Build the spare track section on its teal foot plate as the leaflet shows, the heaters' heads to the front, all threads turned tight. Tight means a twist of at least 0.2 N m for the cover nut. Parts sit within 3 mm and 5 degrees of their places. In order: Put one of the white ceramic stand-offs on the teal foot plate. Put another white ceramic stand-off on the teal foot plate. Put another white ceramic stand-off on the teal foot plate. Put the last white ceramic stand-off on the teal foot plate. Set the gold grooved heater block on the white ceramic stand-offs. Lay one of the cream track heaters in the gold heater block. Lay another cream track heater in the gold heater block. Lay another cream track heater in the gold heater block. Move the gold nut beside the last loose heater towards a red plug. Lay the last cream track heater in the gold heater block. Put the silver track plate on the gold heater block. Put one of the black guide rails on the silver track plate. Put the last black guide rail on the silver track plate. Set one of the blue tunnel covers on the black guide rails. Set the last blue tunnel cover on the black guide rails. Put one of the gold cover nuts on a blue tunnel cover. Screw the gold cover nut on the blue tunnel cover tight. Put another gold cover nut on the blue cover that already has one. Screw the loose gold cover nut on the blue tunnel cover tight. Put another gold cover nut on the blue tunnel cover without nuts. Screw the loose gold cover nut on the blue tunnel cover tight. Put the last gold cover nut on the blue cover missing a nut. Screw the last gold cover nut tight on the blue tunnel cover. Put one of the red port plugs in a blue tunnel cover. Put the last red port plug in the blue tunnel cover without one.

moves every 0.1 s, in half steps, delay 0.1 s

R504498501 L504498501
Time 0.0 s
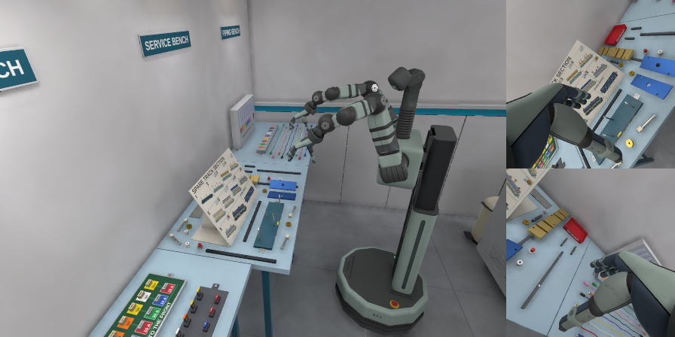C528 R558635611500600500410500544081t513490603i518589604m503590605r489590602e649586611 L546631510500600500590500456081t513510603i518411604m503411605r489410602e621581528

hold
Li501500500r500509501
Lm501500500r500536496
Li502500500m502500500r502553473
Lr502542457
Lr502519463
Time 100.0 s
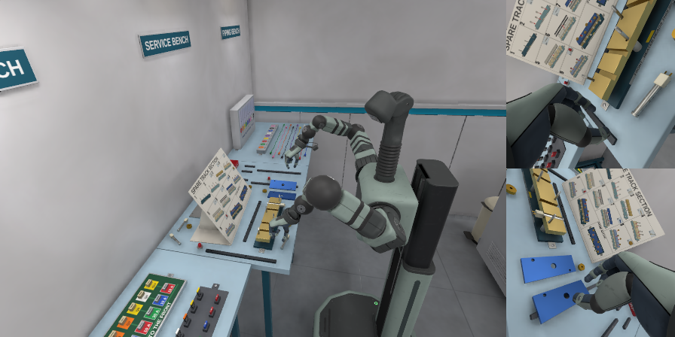C528 R542672570499600500403499474012t513522605i513557605m505537562r492534555e628635585 L515688456493598484588499453019t513483605i513439605m505463562r491466555e540598395

R507494511 L551534587475496514500t500499500i499500500m500501500
L547538575476496512500t500494499i500505499m500500499r500500499
L533542549484496509500t500499500i500501500m500499500r500500501
L518536522492498505500t500497500i501502500r501500500
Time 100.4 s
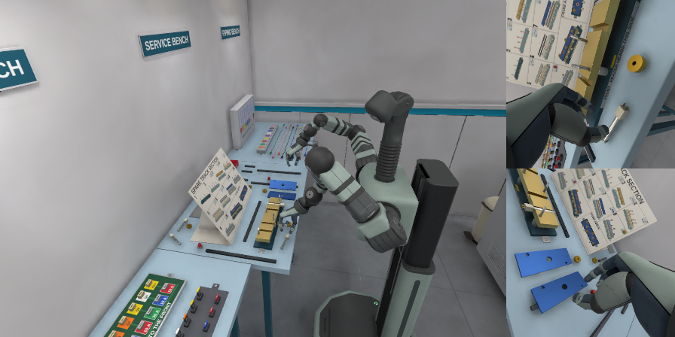C528 R544671573499600499402499481012t513522605i513557605m505537562r492534555e629636585 L526697474484592465590499457012t513478604i513443604m505464561r491466555e548600443

L505518504t500503501i500498501m500500501r500500501
hold
R501498496500500500500
L503498499t500501500
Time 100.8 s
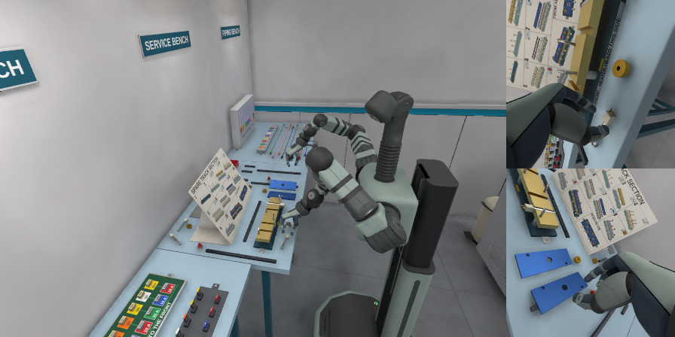C528 R543671572500600500402499481012t513522605i513557605m505537562r492534555e629636585 L526700474483592464591500457016t513481605i513441605m505464562r491466556e549602447

L503502499
R503498499 L501512498500502500500
L501520496
L501524496502502501500
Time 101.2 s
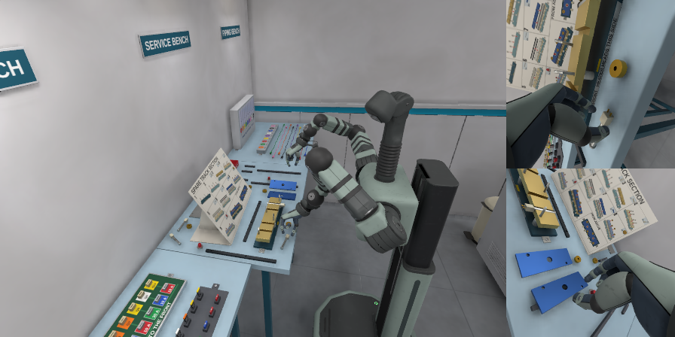C528 R544671573500600499402499481012t513522605i513557605m505537562r492534555e629636585 L526702475483592464590500457016t513481605i513441605m505464562r491466556e549602448

L501520496
L501510496
hold
hold
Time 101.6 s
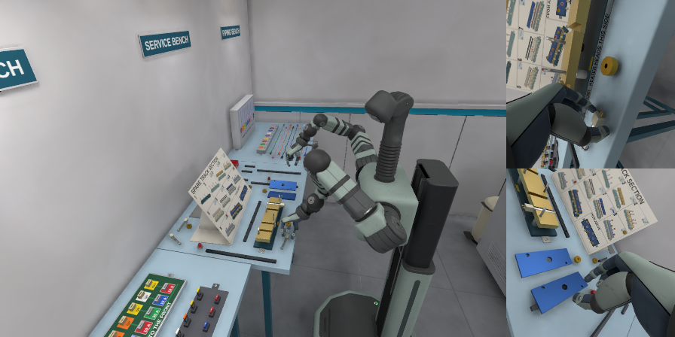C528 R544671573500600499402499481012t513522605i513557605m505537562r492534555e629636585 L526705474483592465590500456016t513481605i513441605m505464562r491466556e548605450

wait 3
L500500496
hold
hold
Lt500498500i500501500
L501500498t500495500i500504500
Lt500494500i500505500
